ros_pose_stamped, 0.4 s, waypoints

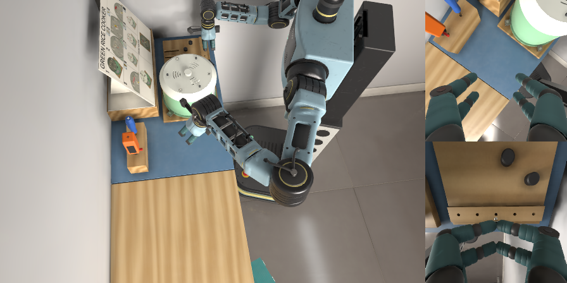R 447 -263 818, 0 0 -100, 32 -95 0, 0, tips 19 -7 109, 19 8 110, -19 6 108, -19 -6 108. L 378 291 1015, 21 -15 -97, -57 -82 0, 62, tips 19 39 131, 19 -39 131, -19 -39 131, -19 39 131. Base. Camera 242 768 1971, 7 -42 -90, -98 -19 2
right_pose: {position: {x: 0.4467, y: -0.2629, z: 0.8183}, orientation: {x: 0.987, y: 0.163, z: -0.002, w: 0.001}}
right_gripper: {position: 0.0000}
right_thumb: {thumb_x: 0.0186, thumb_y: -0.0070, thumb_z: 0.1091}
right_index: {index_x: 0.0186, index_y: 0.0083, index_z: 0.1097}
right_middle: {middle_x: -0.0186, middle_y: 0.0061, middle_z: 0.1081}
right_ring: {ring_x: -0.0186, ring_y: -0.0062, ring_z: 0.1080}
left_pose: {position: {x: 0.3775, y: 0.2914, z: 1.0149}, orientation: {x: 0.946, y: -0.296, z: 0.123, w: 0.040}}
left_gripper: {position: 0.0618}
left_thumb: {thumb_x: 0.0186, thumb_y: 0.0393, thumb_z: 0.1309}
left_index: {index_x: 0.0186, index_y: -0.0387, index_z: 0.1312}
left_middle: {middle_x: -0.0186, middle_y: -0.0387, middle_z: 0.1309}
left_ring: {ring_x: -0.0186, ring_y: 0.0386, ring_z: 0.1309}
base: {forward: 0.0000, left: 0.0000, turn_left: 0.000}

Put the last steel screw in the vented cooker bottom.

right_pose: {position: {x: 0.4469, y: -0.2629, z: 0.8932}, orientation: {x: 0.987, y: 0.163, z: -0.002, w: 0.001}}
right_thumb: {thumb_x: 0.0186, thumb_y: -0.0034, thumb_z: 0.1064}
right_index: {index_x: 0.0186, index_y: 0.0029, index_z: 0.1055}
right_middle: {middle_x: -0.0186, middle_y: 0.0027, middle_z: 0.1060}
right_ring: {ring_x: -0.0186, ring_y: -0.0028, ring_z: 0.1060}
left_pose: {position: {x: 0.3773, y: 0.2912, z: 1.0891}, orientation: {x: 0.946, y: -0.297, z: 0.123, w: 0.040}}
left_thumb: {thumb_x: 0.0186, thumb_y: 0.0394, thumb_z: 0.1309}
left_index: {index_x: 0.0186, index_y: -0.0390, index_z: 0.1312}
left_middle: {middle_x: -0.0186, middle_y: -0.0393, middle_z: 0.1310}
left_ring: {ring_x: -0.0186, ring_y: 0.0394, ring_z: 0.1309}
base: {forward: -0.0002, left: -0.0001, turn_left: 0.000}
